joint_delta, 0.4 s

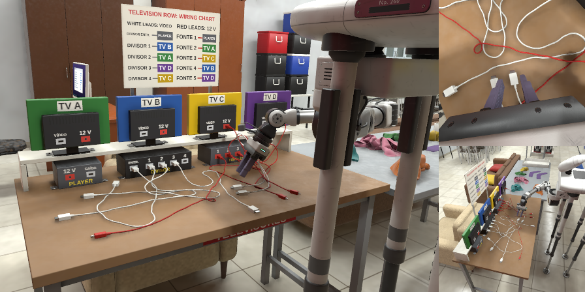R joints 80 89 -97 139 90 -56 -13, 590 52 67, 18 48 -86, 95 -32 2, 35. Torso joints 635. Base. Camera -398 771 467, 82 -52 -25, -53 -85 3

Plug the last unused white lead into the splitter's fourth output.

R495467433488426521506500 B500500500
